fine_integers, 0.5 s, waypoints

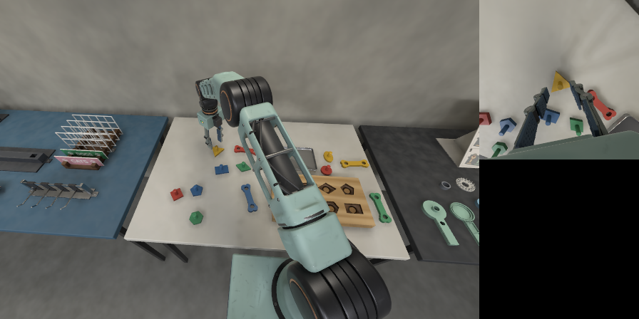R 620 304 76, 1 0 -100, 78 -63 1, 52. Base. Camera -5 140 751, 61 4 -79, 7 -100 0
62005,30434,7595,28279,13542,49,5182,0,0,0

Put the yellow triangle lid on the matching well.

61995,30108,3364,28288,13525,54,2782,0,1,0
